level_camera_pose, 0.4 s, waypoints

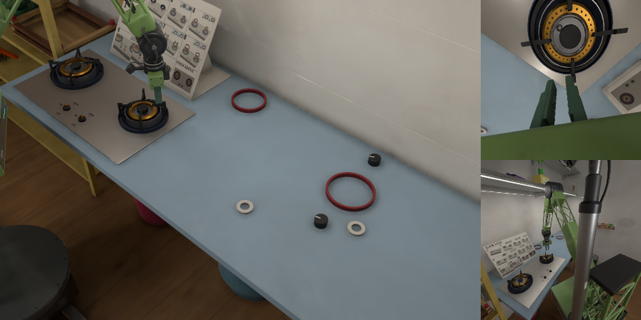R -273 1112 1429, 0 100 0, -19 0 98, 18. Base. Camera 2077, 0 70 72, 100 0 0
R432778607500600500481500598018 B500500500

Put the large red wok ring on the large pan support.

R466778596500600500455500589018
